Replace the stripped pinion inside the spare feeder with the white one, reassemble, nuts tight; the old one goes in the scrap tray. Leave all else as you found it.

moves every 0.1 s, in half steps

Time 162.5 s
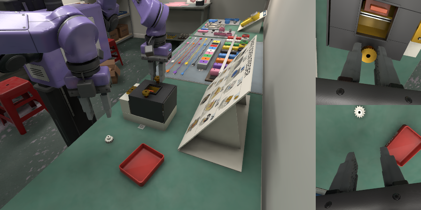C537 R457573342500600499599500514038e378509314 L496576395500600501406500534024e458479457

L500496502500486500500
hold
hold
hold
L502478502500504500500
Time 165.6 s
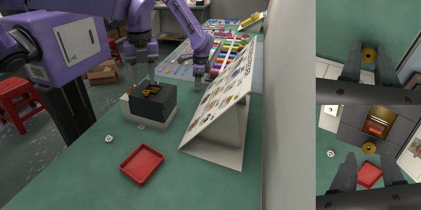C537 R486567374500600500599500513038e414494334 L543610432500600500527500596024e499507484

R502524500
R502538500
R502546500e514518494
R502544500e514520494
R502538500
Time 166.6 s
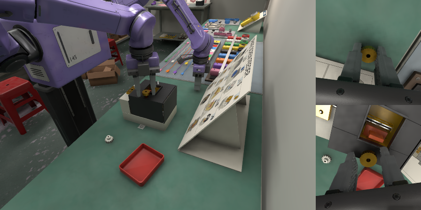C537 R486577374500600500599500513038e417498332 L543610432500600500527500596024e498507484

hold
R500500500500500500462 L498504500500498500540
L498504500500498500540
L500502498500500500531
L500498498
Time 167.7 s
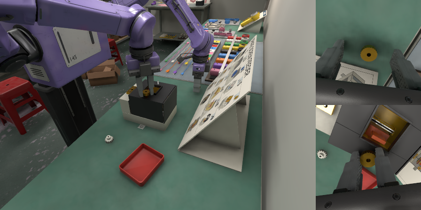C537 R486577374500600500594500533024e418500331 L543607432500600500530500595076e498506486

R502500500500346500500 L460402497500590500500
R502500500500340500500e507562468 L440394496500618500500
R502500500500338500500 L428392496500632502500
R502500500500336500500e507560474 L422394496500636502500e478476569
R502500500500336500500 L418396494500636502500e482484565
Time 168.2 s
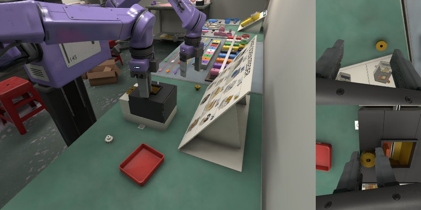C537 R486577374500600500515500599024e419511325 L531587431500600500587500550076e493498498

R502500500500336500500e507560480 L414402494500634500500e484488558
R502500500500338498500 L414410494500630500500e485492548
R502500500500338498500 L422434496502612500500e489498536
R502500500500338498500 L438460496502588502500
R502500500500338498500e508556492 L460482497502556502500
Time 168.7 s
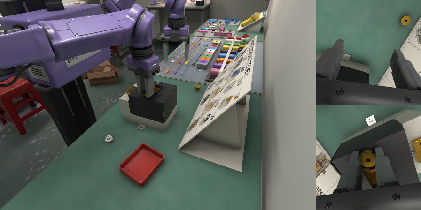C537 R486577374500600500417500556024e421523322 L515570430501600500595499469076e491497508

R502500500500338498500 L480494499
R502500500500338500500e506558494
R502500500500338500500
R502500500500338500500e506558498
R502500500500336500500
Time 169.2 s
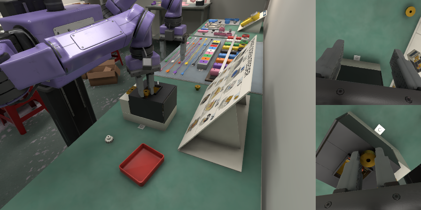C537 R486577374500600500408500460024e422533321 L513570430500600500590500457076e491497508

R502500500500336500500e508560506
R500500500500338500500
R500500500500338500500e510560510
R500500500500338500500
R500500500500338500500
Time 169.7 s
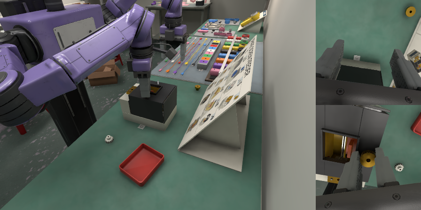C537 R486577374500600500508500400024e424544322 L513570430500600500590500457076e491497508

R500500500500338500500e504532508
R500500500502338500500
R500500500500346500500
R502500500500388500500
hold
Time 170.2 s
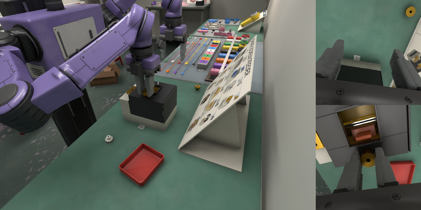C537 R486577374500600500588500452024e425551324 L513570430500600500590500457076e491497508

R502500500500474500500
hold
hold
hold
hold
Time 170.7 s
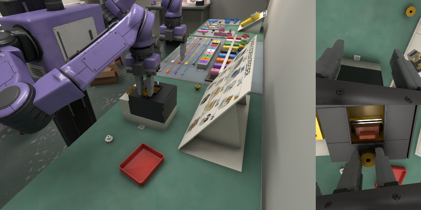C537 R486577374500600500595500469024e425552325 L513570429500600500590500457076e491497508

R500500500502552500510
R500500500502602500509
R500500500502642500500e494450486
R500498500500656500500
R500498500500660500500e494446490
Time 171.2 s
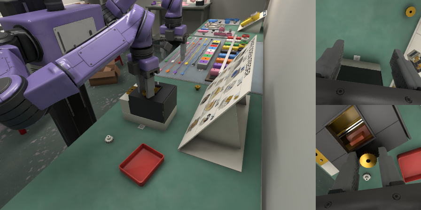C537 R486577374500600500567500425033e424545323 L513570430500600500590500457076e491497508

R500498500500660500500
R500500500500660500500e490444492
R500500500500660500500
R500500500500660500500e490446496
R500498500500662500500e490448498
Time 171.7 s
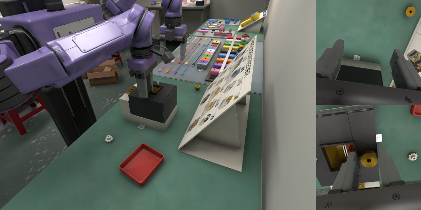C537 R487577374500600500463500407033e422533321 L513570429500600500590500457076e491497508

R500498500500662500500
R500498500500662500500e490448502
R500500500500660500500
R500500500500660500500e492452506
R500500500500660500500
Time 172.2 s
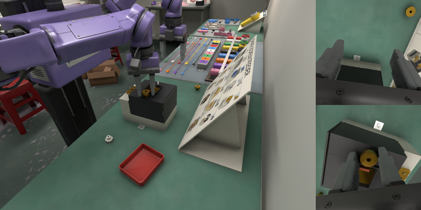C537 R487577374500600500400500505033e421522322 L513570429500600500590500457076e491497508

R500500500500662500500e492450510
R500498500500662500500
R500498500500662500500e490448514
R500498498500660500500
R500500498500660500500e491448520
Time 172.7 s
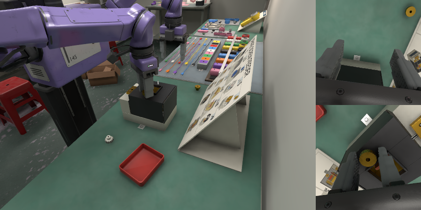C537 R487577374500600500451500587033e419512325 L513570429500600500590500457076e491497508

R500500500500660500500
R500500500500662500500e491444528
R500498500500662500500e491446530
R500498500500662500500
R500498500500660500500e491444538
